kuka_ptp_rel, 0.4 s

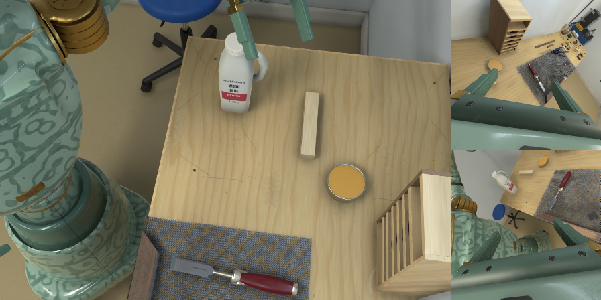R joints 93 31 -56 92 -89 104 -41, 441 -36 329, -26 72 -64, 91 -4 -42, 110. L joints 95 124 -57 125 -81 71 -8, 336 472 341, 79 -21 -58, -4 -95 30, 110. Torso joints 334. Camera 684 109 964, -36 26 -90, 60 80 -1

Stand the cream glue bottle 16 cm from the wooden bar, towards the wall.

R: PTP_REL {A1 0.64, A2 0.32, A3 -2.01, A4 -1.07, A5 1.66, A6 -0.98, A7 -0.89}
L: PTP_REL {A1 0.63, A2 0.19, A3 -3.91, A4 1.33, A5 -1.09, A6 -2.57, A7 0.59}
SET_torso({t1 15.1})
